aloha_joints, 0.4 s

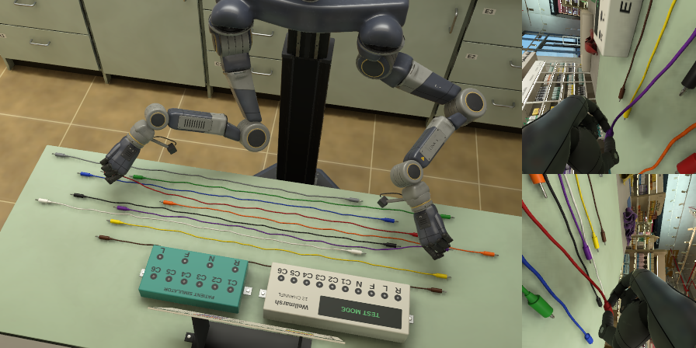R joints -25 33 86 109 -4 -58 -90, 420 -528 58, 4 -71 -71, 100 0 6, 1, tips 18 35 106, 18 57 108, 7 44 63, -10 41 57, -22 42 51. L joints 78 66 -103 102 5 -69 28, 499 464 59, 5 71 -70, -100 1 -6, 1, tips 17 -35 106, 18 -58 108, 6 -44 63, -10 -41 56, -22 -42 51. Torso joints 581. Base. Camera 1362 103 1427, -60 -10 -80, -18 98 1
[1.368, 1.156, -1.792, 1.782, 0.094, -1.201, 0.494, 0.01, 0.017, -0.035, 0.106, 0.018, -0.058, 0.108, 0.006, -0.044, 0.063, -0.010, -0.041, 0.056, -0.022, -0.042, 0.051, -0.440, 0.572, 1.493, 1.902, -0.074, -1.006, -1.574, 0.01, 0.018, 0.035, 0.106, 0.018, 0.057, 0.108, 0.007, 0.044, 0.063, -0.010, 0.041, 0.057, -0.022, 0.042, 0.051, 0.581, 0.000, 0.000, 0.000]

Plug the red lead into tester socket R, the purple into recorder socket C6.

[1.350, 1.212, -1.632, 1.885, 0.390, -1.275, 0.432, 0.00, 0.018, -0.044, 0.101, 0.020, -0.049, 0.103, 0.006, -0.045, 0.063, -0.010, -0.044, 0.055, -0.021, -0.041, 0.051, -0.261, 0.833, 1.291, 1.836, -0.304, -1.218, -1.537, 0.00, 0.018, 0.045, 0.101, 0.020, 0.048, 0.103, 0.007, 0.045, 0.062, -0.010, 0.043, 0.055, -0.021, 0.041, 0.051, 0.581, 0.000, 0.000, 0.000]
